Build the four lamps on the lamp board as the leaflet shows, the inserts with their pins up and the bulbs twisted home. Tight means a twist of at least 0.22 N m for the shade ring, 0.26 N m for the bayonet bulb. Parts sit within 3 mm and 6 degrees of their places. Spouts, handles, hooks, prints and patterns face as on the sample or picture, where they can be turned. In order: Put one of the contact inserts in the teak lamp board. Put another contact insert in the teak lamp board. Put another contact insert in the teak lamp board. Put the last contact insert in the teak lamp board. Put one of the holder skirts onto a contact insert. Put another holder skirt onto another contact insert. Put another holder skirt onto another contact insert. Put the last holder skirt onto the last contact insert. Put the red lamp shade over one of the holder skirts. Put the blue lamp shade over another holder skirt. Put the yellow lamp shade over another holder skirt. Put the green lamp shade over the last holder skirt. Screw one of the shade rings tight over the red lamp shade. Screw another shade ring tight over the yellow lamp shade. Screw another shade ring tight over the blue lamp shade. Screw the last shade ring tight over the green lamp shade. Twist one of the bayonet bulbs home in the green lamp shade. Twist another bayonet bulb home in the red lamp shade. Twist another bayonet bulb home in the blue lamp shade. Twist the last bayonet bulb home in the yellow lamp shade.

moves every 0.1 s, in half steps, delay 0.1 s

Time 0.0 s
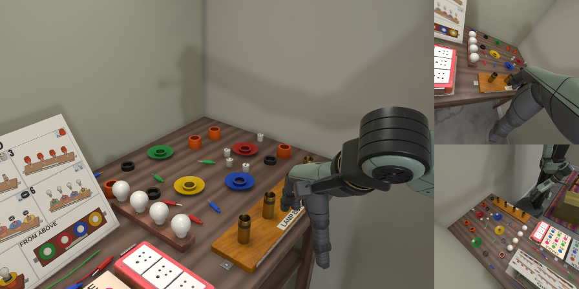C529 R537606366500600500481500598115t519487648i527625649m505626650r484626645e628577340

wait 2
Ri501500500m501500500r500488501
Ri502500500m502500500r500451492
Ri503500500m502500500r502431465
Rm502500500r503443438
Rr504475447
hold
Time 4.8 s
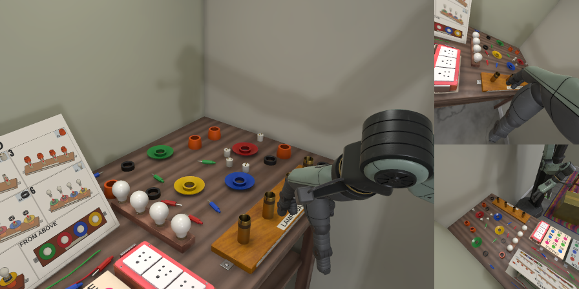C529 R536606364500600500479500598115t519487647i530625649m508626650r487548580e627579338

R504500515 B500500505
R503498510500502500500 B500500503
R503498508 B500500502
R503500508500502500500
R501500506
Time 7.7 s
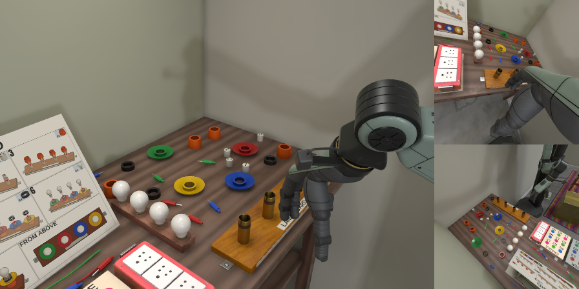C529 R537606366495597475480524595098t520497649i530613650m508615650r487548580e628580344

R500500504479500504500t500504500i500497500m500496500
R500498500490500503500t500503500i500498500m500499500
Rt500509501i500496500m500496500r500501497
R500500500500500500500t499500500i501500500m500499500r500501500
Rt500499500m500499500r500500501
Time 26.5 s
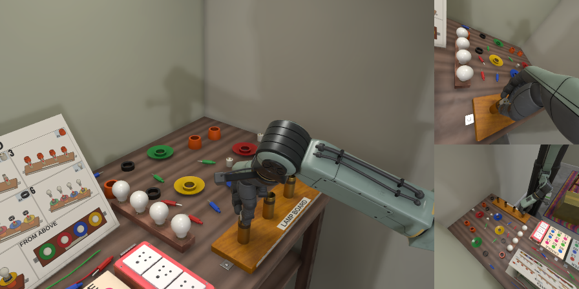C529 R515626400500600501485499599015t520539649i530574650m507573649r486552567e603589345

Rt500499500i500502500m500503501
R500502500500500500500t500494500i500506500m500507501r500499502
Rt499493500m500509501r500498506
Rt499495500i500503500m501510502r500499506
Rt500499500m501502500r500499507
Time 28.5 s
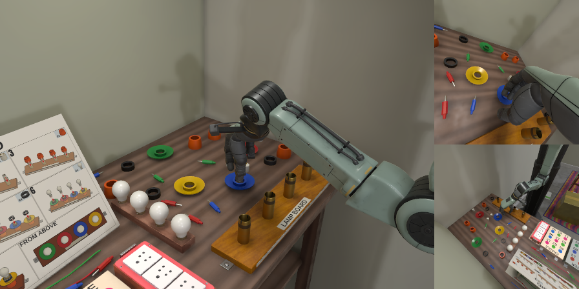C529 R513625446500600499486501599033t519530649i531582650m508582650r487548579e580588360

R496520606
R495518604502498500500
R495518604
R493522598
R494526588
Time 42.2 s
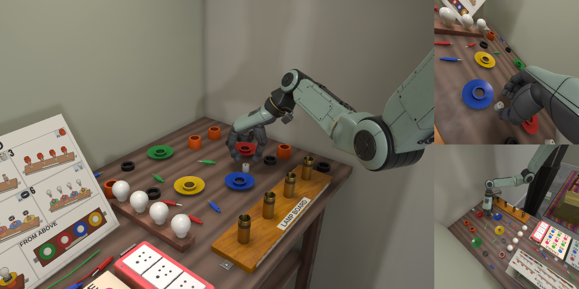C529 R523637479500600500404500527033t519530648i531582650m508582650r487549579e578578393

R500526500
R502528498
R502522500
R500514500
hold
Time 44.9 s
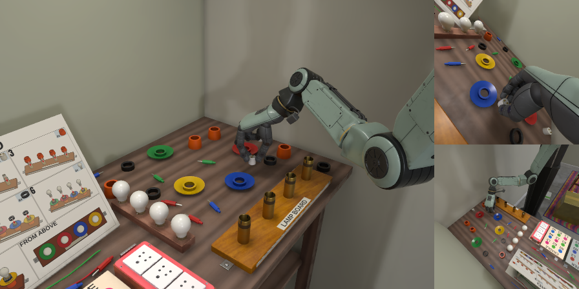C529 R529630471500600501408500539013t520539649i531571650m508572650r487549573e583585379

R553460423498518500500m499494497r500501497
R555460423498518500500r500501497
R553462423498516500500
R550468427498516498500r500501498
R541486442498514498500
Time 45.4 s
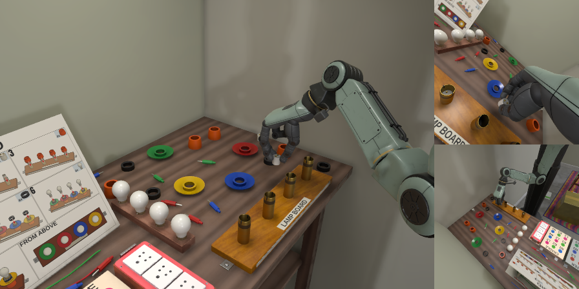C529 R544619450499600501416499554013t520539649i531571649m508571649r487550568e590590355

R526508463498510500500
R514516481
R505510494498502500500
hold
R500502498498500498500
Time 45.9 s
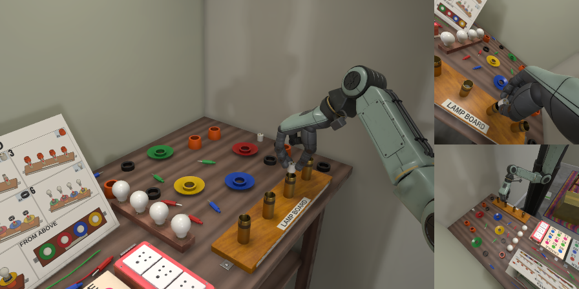C529 R549620442499600500420499559013t520540649i531571649m508571649r487551567e592590348

R500500498
hold
hold
hold
R500502500
R500506500
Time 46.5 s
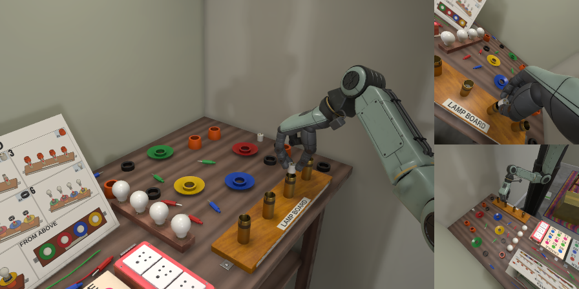C529 R549620442500600500419500559013t520540649i531571649m508571649r487551567e592590348

R500510500
R500510500t500511497r500501500
R500510500
R500510500
R500510500
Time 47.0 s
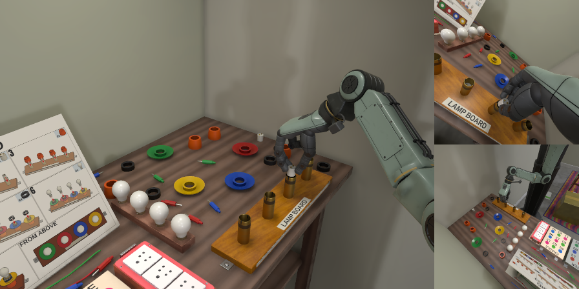C529 R549623442500600499419501559013t520539649i531571649m508571649r487552567e592590348

R500510500
R500510500
R500510498
R500506500
R500502500
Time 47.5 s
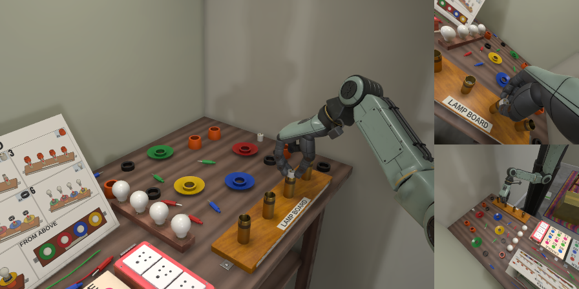C529 R549625442500600500419500559013t520539649i531571649m508571649r487552567e592590347

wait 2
Rt500508498i499496499m500496499
Rt500502500i500499500m500499500
Rt500499500i500501500m500501500
hold
Ri500501500m500501500
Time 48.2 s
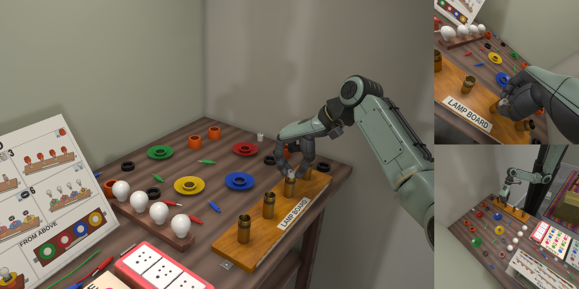C529 R549626442500600500419500559016t520537649i531572650m507572649r487552567e592590347

Rt500500499i500501500m500502501
Rt500497500i500504500m500505501
Rt500495500i500506500m500509501r500498504
Rm501510501r500499506
Ri500503500r500499506
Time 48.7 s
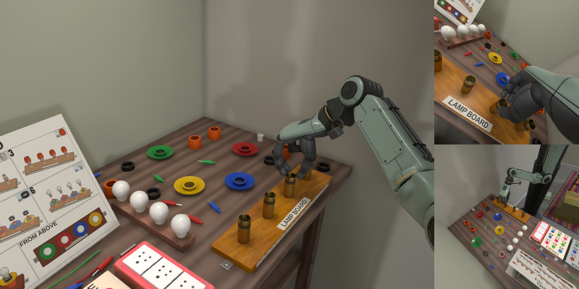C529 R549626442500600500419501559027t520533649i531578650m508580650r487550571e592590347

Rm500501500r500499506
Rm500498500r500499505
Rr500498505
Rr500499503
hold
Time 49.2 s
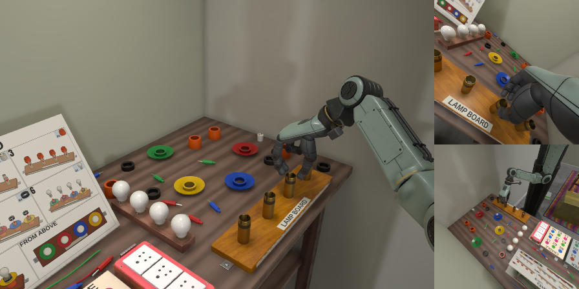C529 R549626442500600500419501559028t520532649i531579650m508580650r487548579e592590347

R500496504t500498500i500503500m500503500
R498486522502502498500
R495478546504502496500m500502500
R492490572506502497500
R490508591506502497500
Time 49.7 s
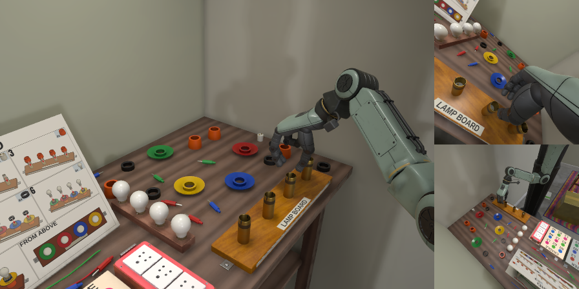C529 R548623452502600503420500560033t520530649i531582650m508582650r487548580e590590355

R489516597507502495500
R489518597507502495500
R487518597509504495500
R489518599509504495500
R489518599509502495500
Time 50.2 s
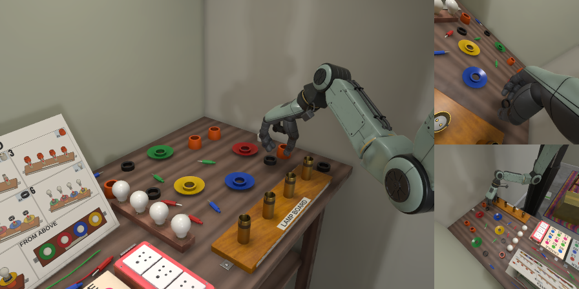C529 R545628480507599508422501562033t520530649i531582650m508582650r487548580e585585377

R489520599509502495500
R487520597509504495500
R487518597511504495500
R490518593511502495500
R490516589509502495500
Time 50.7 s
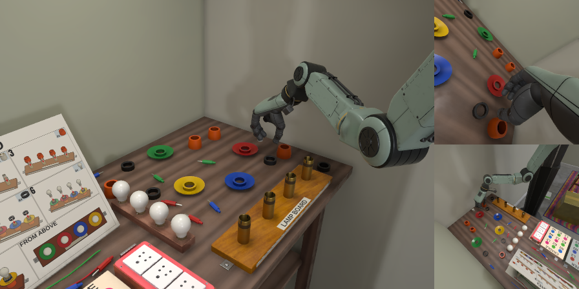C529 R542633507513598514423501564033t520530649i531582650m508582650r487548580e580575399

R491514582506502497500
R492514572506502497500
R493514562506502497500
R494510552506502497500
R496506538
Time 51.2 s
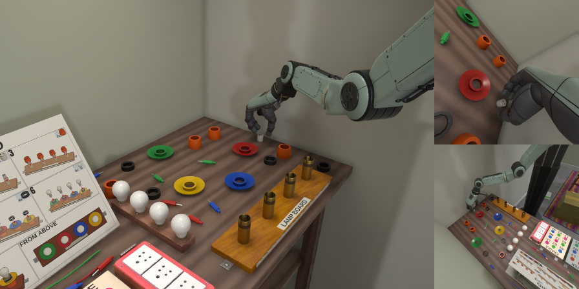C529 R540637527517597518425501566033t520530649i531582650m508582650r487548580e576560418

R498504518
hold
R500502498502500500500
hold
R500500500
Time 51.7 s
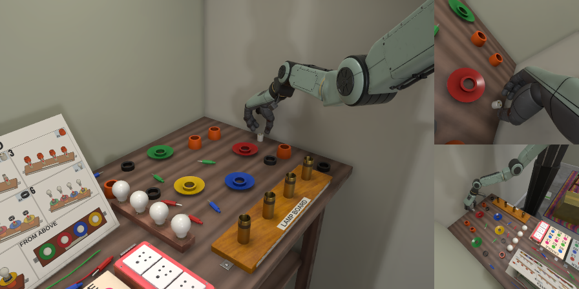C529 R540637529517597519425500566033t520530649i531582650m508582650r487548580e575558421

hold
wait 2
R500512498
R500526500
R500528500
R500522502
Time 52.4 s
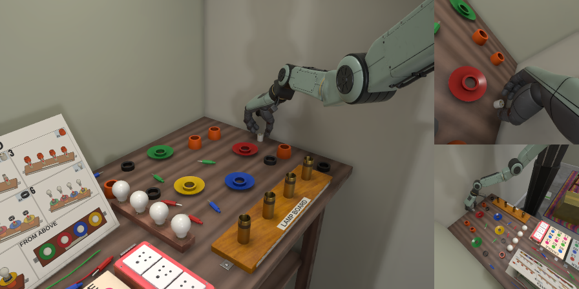C529 R540641529517597519425500566033t520530649i531582650m508582650r487548580e574555423

R500514500
hold
hold
hold
hold
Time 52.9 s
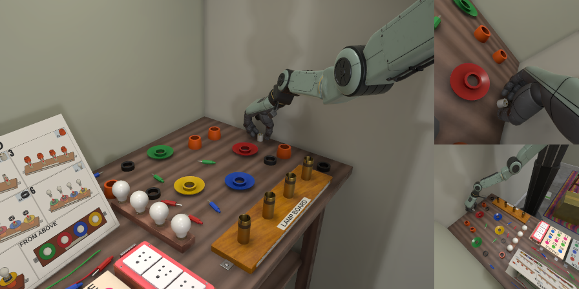C529 R540643529517597519425500566033t520530649i531582650m508582650r487548580e574554424

R500502500t500502500m500498500
R500504500t500505500i500496500m500495500
Rt500505500m500495500
R500500500t500505500i500496500m500495500
Rt500504500i500496500m500495500
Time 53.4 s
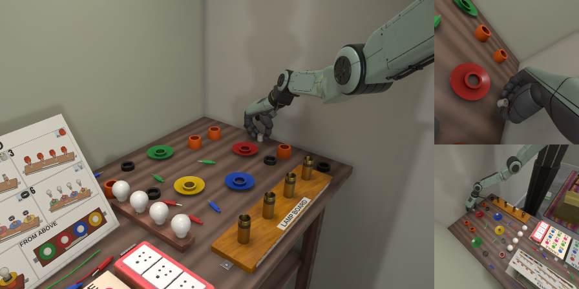C529 R540644529517597519425500566023t520536649i531578650m508577650r487548580e574553425

Rt500504500i500496500m500495500
Rt500504500i500496500m500495500
Rt499500500i500496500m500499500
Ri500496501
Ri500496500
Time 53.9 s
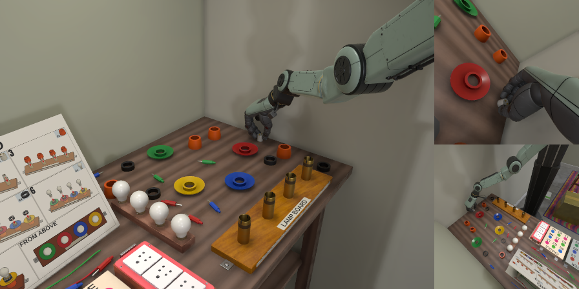C529 R540644529517597519425500566016t520537649i531572650m508573650r487548580e574553425

Ri500494500
Rt500505499i499498499m500498499
R502500498t501510497i499497498m500495498r500500498
R503492490500498500500t502515496i499496498m500494498r500500496
R504480480500496500500i499494498
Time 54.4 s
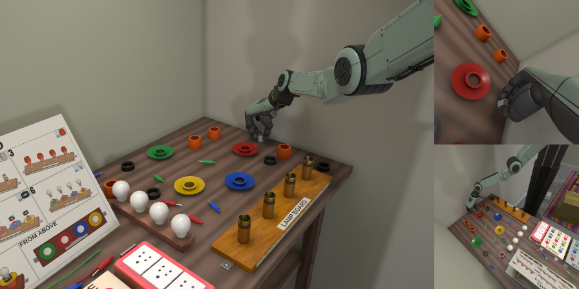C529 R540643528517597519425500566013t519539648i531570650m508572650r487549578e575556423

R507476475500496500500t502511497r500500496
R507476475500496500500t501512497m499493497r500500497
R510476467500496500500r500500497
R515474457500494500500r500501497
R517474452500494500500r500501497
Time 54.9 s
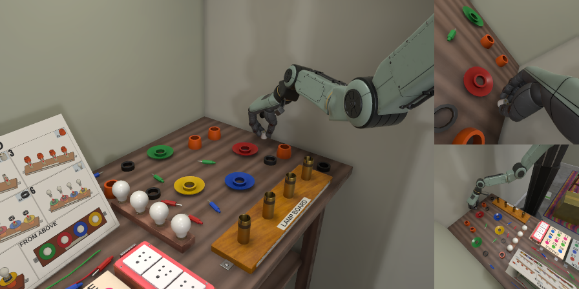C529 R543636520516597521422500562013t520540649i531570650m508572650r487549572e579569409

R520470444500492500500
R528470431498490500500r500501497
R533472423498490500500
R533472417498490500500
R536470411498490498500r500502499
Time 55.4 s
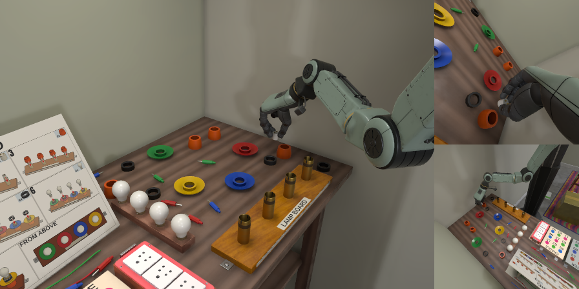C529 R551628500514597522416499555012t520540649i531570650m508572650r487550568e585581390

R538470410498488498500
R536472409498488500500
R536472411498488500500
R536472413498488500500
R535478417498490500500
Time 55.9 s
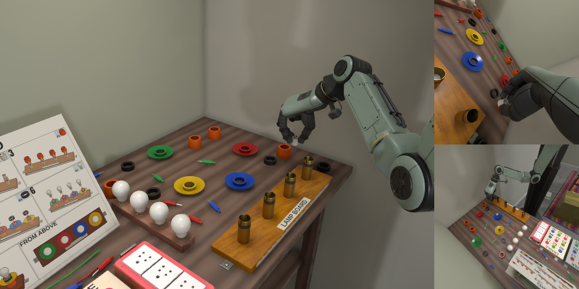C529 R561619475511596524411499545012t520540649i531570650m508572650r487552567e590588370

R530488427496492500500
R520506450496492500500
R511518473
R505516490498498500500t500511497
R502506498t500508498i499495499m500495498
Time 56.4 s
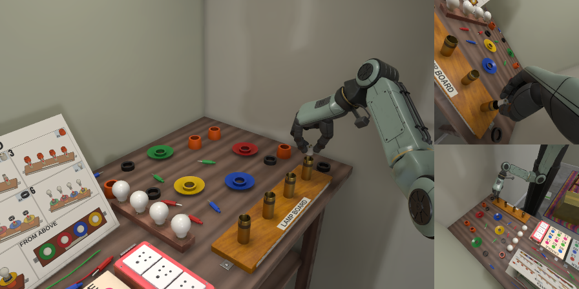C529 R566620463510597524408500540012t520540649i531570650m508572650r487552567e591589360

hold
hold
R500500500
hold
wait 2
R498504500
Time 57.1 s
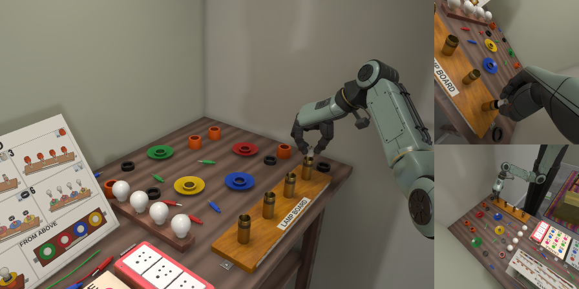C529 R566620463510597524408500540013t519539649i531570650m508572650r487552567e591589360

R498508498
R500510498
R500510500
R500510500
R500510500
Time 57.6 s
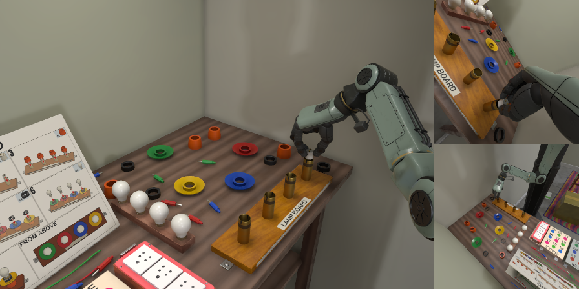C529 R566623463510597523408500540013t519539649i531570650m508572650r487552567e591589359

R500510500
R500510500
R500510500
R500508500
R500504500
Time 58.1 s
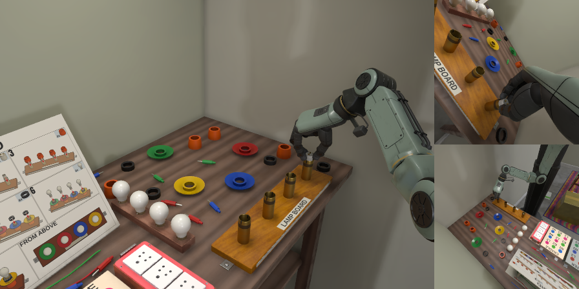C529 R566626463510597523408500540013t519539649i531570650m508572650r487552567e591589358

R500502500
hold
hold
Rt500506499i499497499m500497499
Rt500501500i500499500m500499500
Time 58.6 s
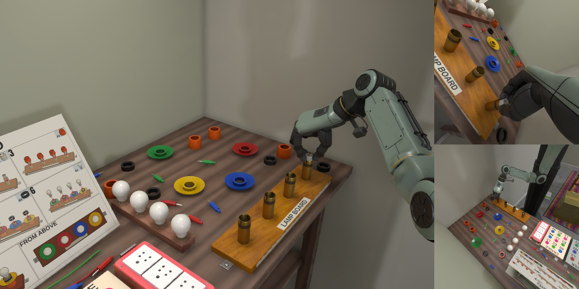C529 R565626463510597524408500540013t519539649i531570650m508572650r487552567e591589358

Rt500499500i500501500m500501500
hold
Ri500501500m500501500
Rt500499500i500502500m500501500
Rt500496500i500504500m500504500
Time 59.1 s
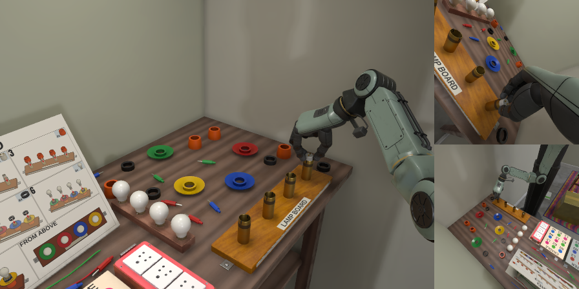C529 R566626463510597523408500540017t519537649i531572650m508574650r487552567e591589358

Rt500494500i500510500m500507500r500498504
Rt500496500m500505500r500497508
Rt500499500i500504500r500497508
Rr500499506
Rr500499504
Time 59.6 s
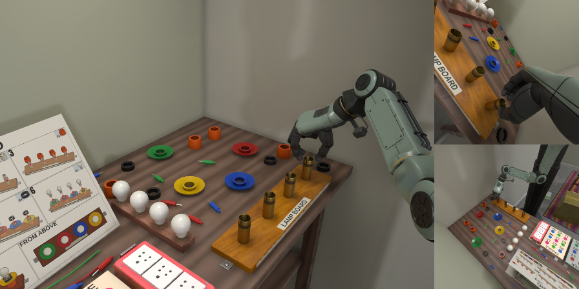C529 R566626463510597524408500540029t519532649i531581650m508580650r487549576e591589358

Rr500500503
Ri500499500
hold
hold
R496488522496506502500t500499500i500501500m500501500
R491482545491512505500t500495500i500505500m500505500
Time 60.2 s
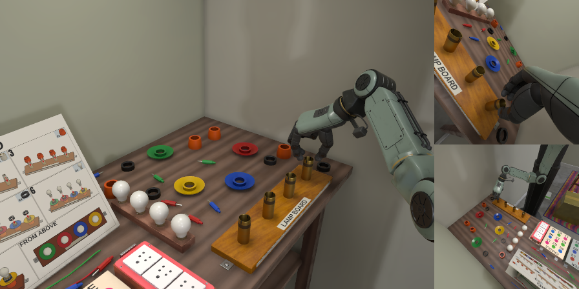C529 R565625464510597522409500542028t519532649i531580650m508580650r487549579e591589360

R486498571489514507500t500492500i500508500m500508500
R482518591487518509500t500490500i500510500m500510500
R481528599485520510500t500490500i500510500m500510500
R481530597487520509500
R484528589489520509500
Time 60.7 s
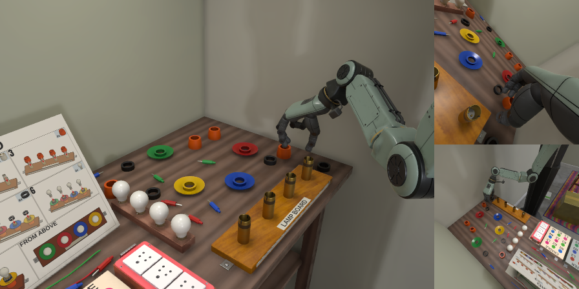C529 R560629488505600507418500557055t519519649i531593650m508594650r487549579e590583385

R485524581491518509500
R487520565493514507500
R491516547496510504500
R495508526498506502500
R497502508
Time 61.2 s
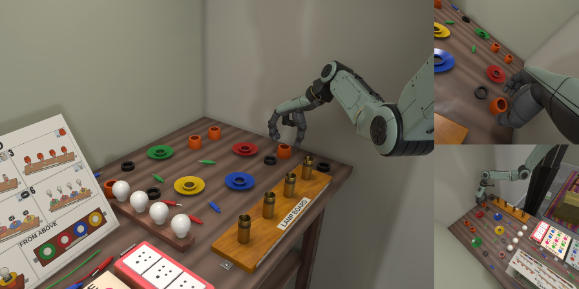C529 R557635503500600499425501566057t519518649i531594650m508595650r487549579e588575402

R500500500
hold
hold
hold
R500518500
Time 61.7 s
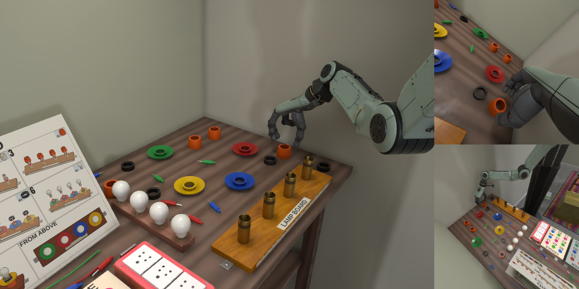C529 R557635503500600500425500566057t519518649i531594650m508595650r487549579e588575401

R498536500
R498538500
R500530500
R502518500
hold
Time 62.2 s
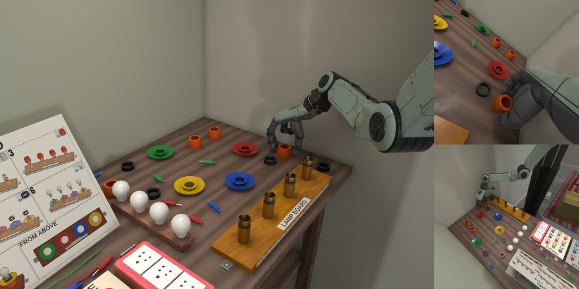C529 R557643503500600499425501566057t519518649i531594650m508595650r487549579e588574402

R500500498
hold
hold
hold
R500502500t501507500i500495500m500496500
R500504500t501508500i500494500m500494500
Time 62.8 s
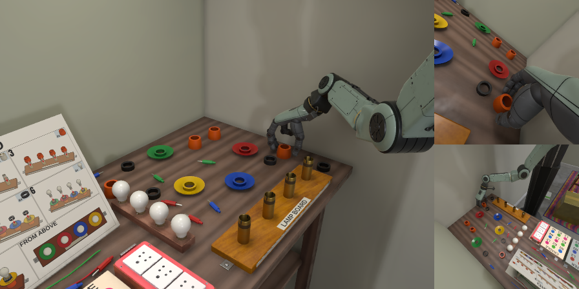C529 R557643503500600500425500566057t519518649i531594650m508595650r487549579e588575402

Ri500494500m500494500
Rt500505500i500493500m500494500
Rt500505500i500493500m500494500
Ri500493500m500494500
Rt500503499i499497499m500498499
